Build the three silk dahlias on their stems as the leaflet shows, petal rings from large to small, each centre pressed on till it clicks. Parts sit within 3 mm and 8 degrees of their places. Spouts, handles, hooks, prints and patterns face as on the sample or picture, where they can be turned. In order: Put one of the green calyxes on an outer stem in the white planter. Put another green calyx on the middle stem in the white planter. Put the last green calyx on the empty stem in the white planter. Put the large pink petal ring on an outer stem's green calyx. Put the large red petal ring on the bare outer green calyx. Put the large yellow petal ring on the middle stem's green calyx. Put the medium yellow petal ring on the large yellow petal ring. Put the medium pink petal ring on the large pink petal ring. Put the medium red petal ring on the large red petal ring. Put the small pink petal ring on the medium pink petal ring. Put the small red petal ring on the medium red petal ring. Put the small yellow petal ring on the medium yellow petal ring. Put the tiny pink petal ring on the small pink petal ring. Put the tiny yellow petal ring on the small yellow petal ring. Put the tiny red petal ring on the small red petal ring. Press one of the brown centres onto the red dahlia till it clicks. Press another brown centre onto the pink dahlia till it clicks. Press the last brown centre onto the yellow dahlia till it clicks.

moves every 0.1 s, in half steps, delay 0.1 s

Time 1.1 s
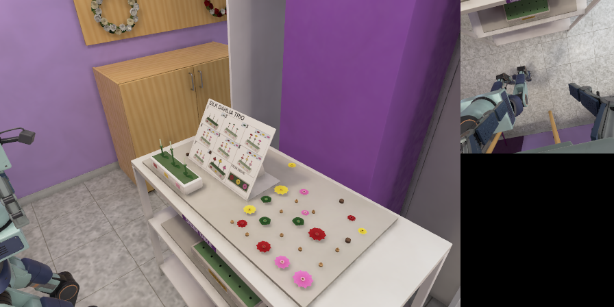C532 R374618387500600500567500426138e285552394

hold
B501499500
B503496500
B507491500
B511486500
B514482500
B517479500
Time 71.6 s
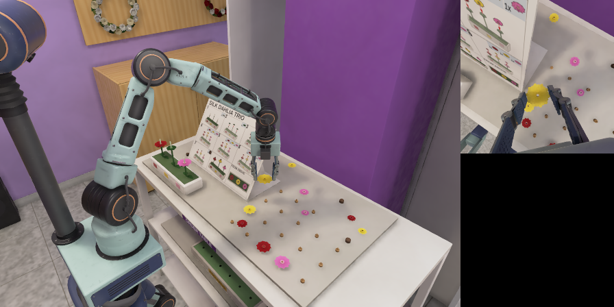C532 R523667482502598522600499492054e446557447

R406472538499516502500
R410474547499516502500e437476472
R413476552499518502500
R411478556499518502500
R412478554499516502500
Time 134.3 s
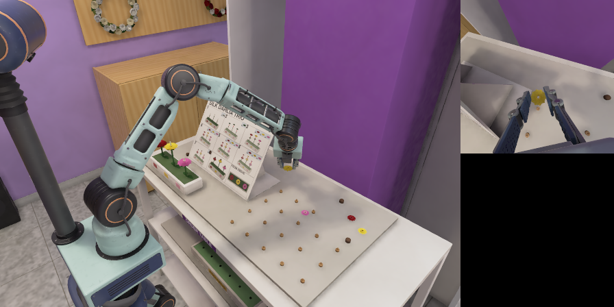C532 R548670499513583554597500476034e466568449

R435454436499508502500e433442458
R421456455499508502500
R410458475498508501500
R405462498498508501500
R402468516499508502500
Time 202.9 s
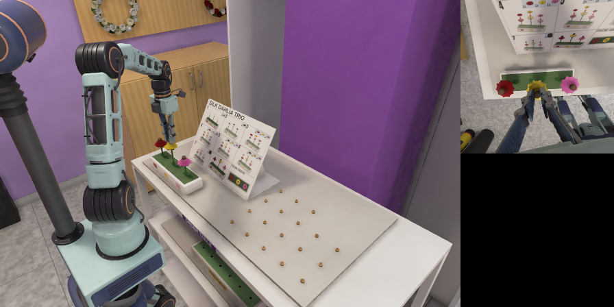C532 R432654531499600500578501437016e417553450

R500496500
R500504500
R500510500
R500512500
R498510499
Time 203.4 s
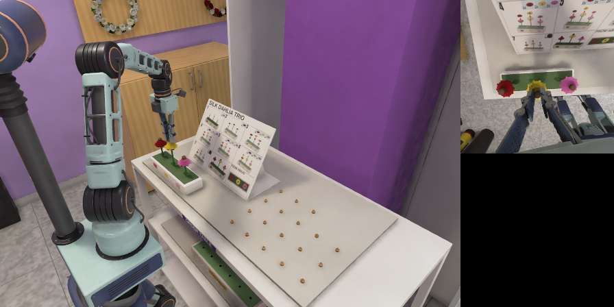C532 R432654531499600500578501437016e417553450

R500506500
hold
hold
R500500500500500500512
R500498500
R500482500
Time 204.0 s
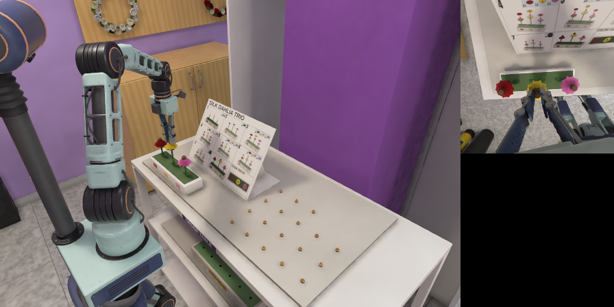C532 R432655531499600500578501437017e417553450

R500466500
R500474500
hold
hold
R500500500500500500472
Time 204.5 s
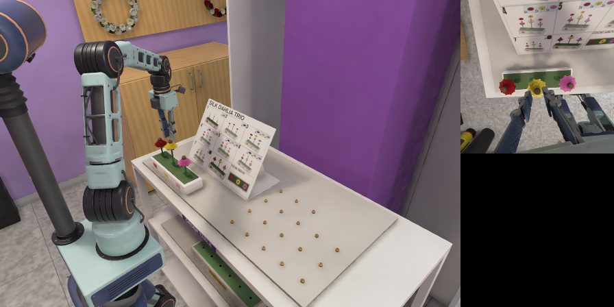C532 R432650531499600500578501437028e417552448

R501500498
hold
hold
hold
hold
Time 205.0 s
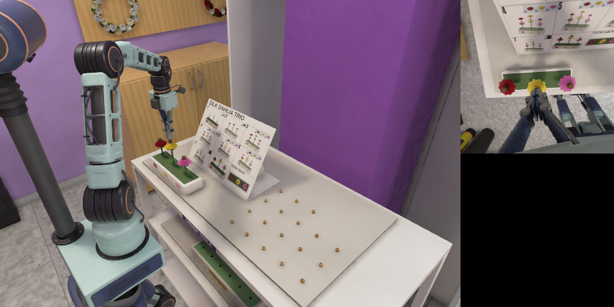C532 R432650531499600500578501437000e417552448

hold
R498508499
R498516499
R498524501
R499526502
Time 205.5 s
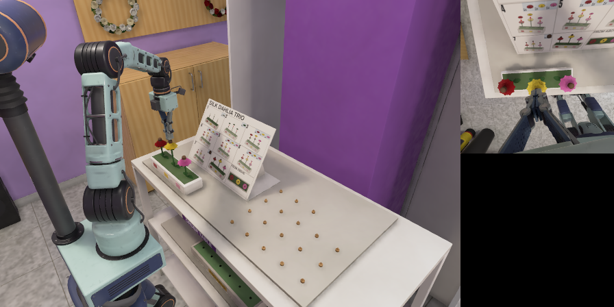C532 R432652531499600500578501437000e417552449

R500528500
R500536500498500499500
R500536500
hold
R500536500
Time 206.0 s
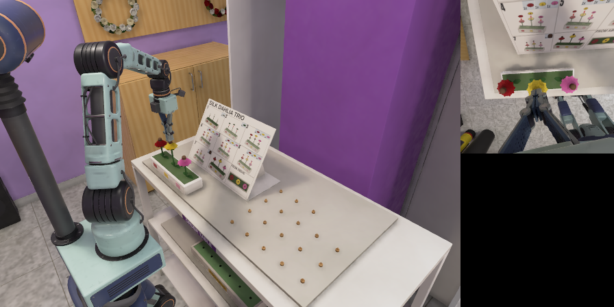C532 R431653531500600501578501437000e417552449

hold
R500530500
R502506501
R502482501496500501521
R502478501
R502484501
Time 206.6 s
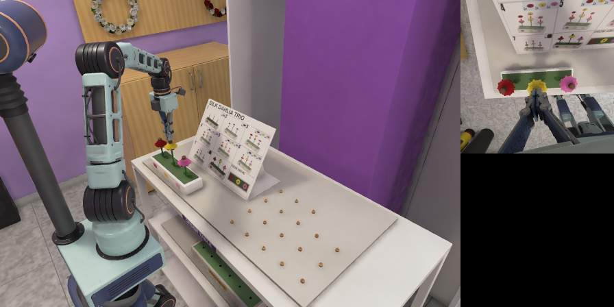C532 R432651531499600499578500437004e417553449

hold
hold
hold
R500502500
R500514500
R501526498
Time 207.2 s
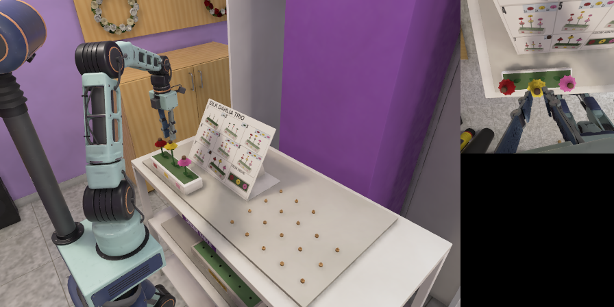C532 R432651531499600499578500437027e417552449

R501524498
R500516500
hold
hold
R500500500502500501480
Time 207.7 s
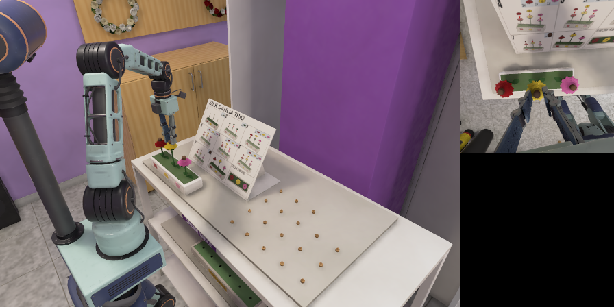C532 R432655531499600499578500437027e418553450

hold
hold
hold
hold
hold
